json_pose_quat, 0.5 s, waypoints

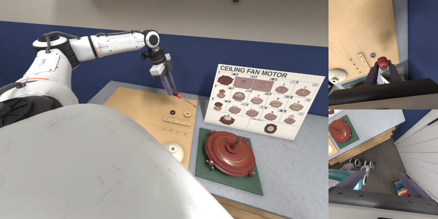R 272 -379 430, 0 0 -100, 0 -100 0, 128. L 491 429 141, 27 -23 -93, 88 45 14, 33. Base. Head 49 46. Camera 122 61 529, 45 53 -72, 76 -65 0
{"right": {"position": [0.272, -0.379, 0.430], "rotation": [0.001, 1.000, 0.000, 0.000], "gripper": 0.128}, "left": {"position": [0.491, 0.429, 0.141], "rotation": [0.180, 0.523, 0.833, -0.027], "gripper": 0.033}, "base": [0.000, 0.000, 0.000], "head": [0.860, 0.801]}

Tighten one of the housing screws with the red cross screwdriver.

{"right": {"rotation": [0.000, 1.000, 0.000, 0.000]}, "left": {"position": [0.494, 0.290, 0.209], "rotation": [-0.046, 0.596, 0.793, 0.118], "gripper": 0.000}, "head": [0.858, 0.801]}
